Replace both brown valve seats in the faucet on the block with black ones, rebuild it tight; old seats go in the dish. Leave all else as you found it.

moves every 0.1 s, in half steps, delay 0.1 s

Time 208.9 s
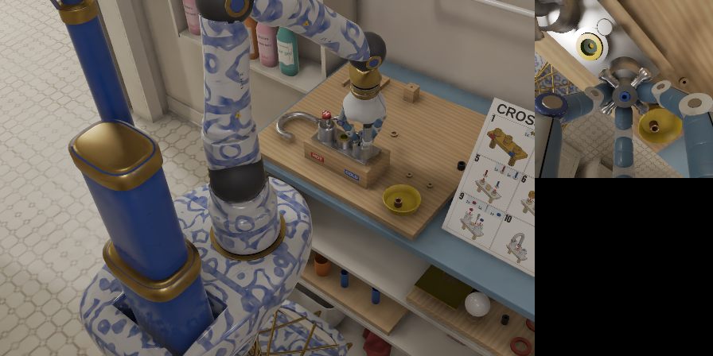C545 R528731505499599512589506455018t500480647i519511647m491505647e469620472

hold
Rt500505498i494496497m505497496
Rt500508497i490494496m508496494
Rt500507497i491495496m506497495
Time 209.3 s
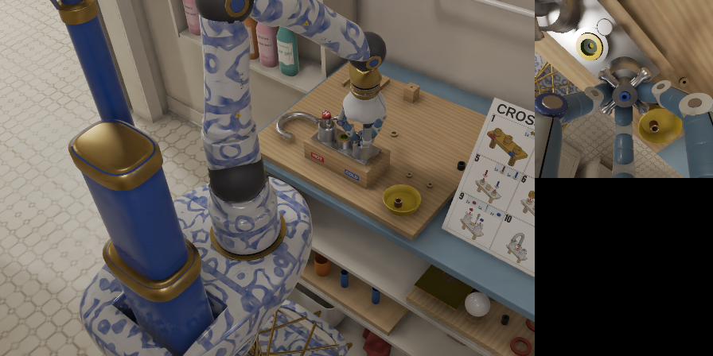C545 R528731505499599512589506455014t500481646i518511646m495503646e469620472

R500496500t500507497i491494496m506496496
R500478500t500508496i490493495m508496495
R500460500
R500452500
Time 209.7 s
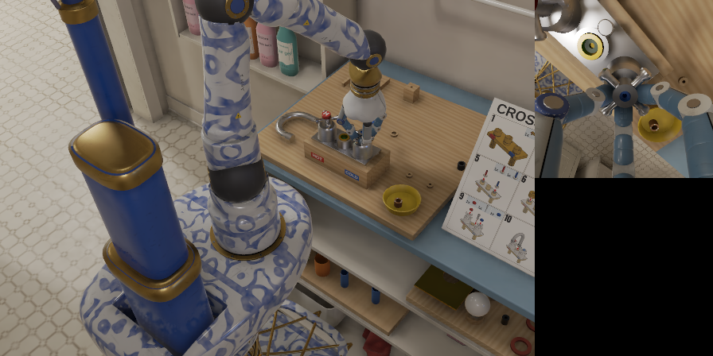C545 R528728505499599512589506455012t500482646i517511646m495502645e469619465

R504456501
R523480505t500509496i488491494m509495494
R541508512t500510496i486490493m511494493
R558532520t500511495i485490492m512493492
